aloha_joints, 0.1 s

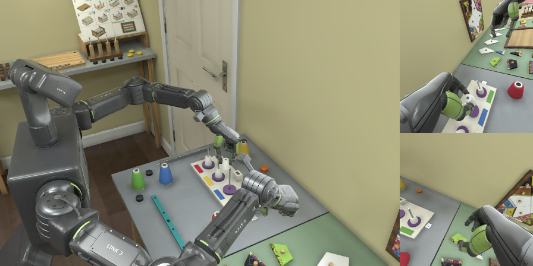R joints 82 52 -68 87 82 -65 31, 595 -236 194, -4 30 -95, 99 13 1, 23, tips 15 20 124, 15 73 125, 7 43 74, -10 40 66, -22 39 59. L joints 88 35 -81 90 85 -58 31, 555 50 167, -15 -24 -96, -87 49 1, 11, tips 15 -28 124, 16 -63 125, 6 -45 64, -10 -42 57, -22 -41 52. Torso joints 364. Base. Camera 196 -945 978, 22 81 -55, 96 -28 -3
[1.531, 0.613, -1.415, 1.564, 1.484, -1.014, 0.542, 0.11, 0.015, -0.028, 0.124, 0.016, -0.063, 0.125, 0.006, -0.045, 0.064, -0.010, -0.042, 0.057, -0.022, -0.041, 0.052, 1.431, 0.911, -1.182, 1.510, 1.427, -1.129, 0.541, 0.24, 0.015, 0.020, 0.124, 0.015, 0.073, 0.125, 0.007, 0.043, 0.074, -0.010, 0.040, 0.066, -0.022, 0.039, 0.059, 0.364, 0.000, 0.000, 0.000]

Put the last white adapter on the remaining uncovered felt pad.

[1.519, 0.601, -1.399, 1.487, 1.516, -1.012, 0.464, 0.00, 0.016, -0.038, 0.122, 0.017, -0.054, 0.123, 0.006, -0.045, 0.063, -0.010, -0.043, 0.056, -0.022, -0.041, 0.052, 1.431, 0.912, -1.182, 1.512, 1.428, -1.129, 0.542, 0.25, 0.016, 0.020, 0.124, 0.015, 0.073, 0.125, 0.007, 0.043, 0.074, -0.010, 0.040, 0.066, -0.021, 0.039, 0.060, 0.364, 0.000, 0.000, 0.000]
